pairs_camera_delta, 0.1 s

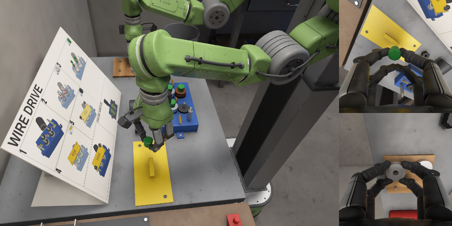R -145 -239 1012, -6 67 74, 13 74 -66, 18, tips 20 -16 145, 18 18 145, -18 13 144, -18 -13 144. L -42 65 627, -6 68 73, -66 -57 48, 12, tips 18 12 145, 18 -16 146, -18 -5 143, -18 5 143. Base. Camera 635, 6 -67 -74

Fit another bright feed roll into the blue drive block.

R: position x=+8 y=-14 z=-32 rotation rx=+0.0 ry=-0.1 rz=-0.2 grip=-15 thumb thumb_x=-2 thumb_y=+30 thumb_z=-18 index index_x=+0 index_y=-45 index_z=-30 middle middle_x=+0 middle_y=-38 middle_z=-26 ring ring_x=+0 ring_y=+38 ring_z=-25 | L: position x=+0 y=+0 z=+0 rotation rx=+0.1 ry=+0.0 rz=+0.0 grip=-12 thumb thumb_x=+0 thumb_y=-29 thumb_z=-18 index index_x=+0 index_y=+44 index_z=-30 middle middle_x=+0 middle_y=+35 middle_z=-26 ring ring_x=+0 ring_y=-35 ring_z=-26 | base forward=+0 left=+0 turn_left=+0.0
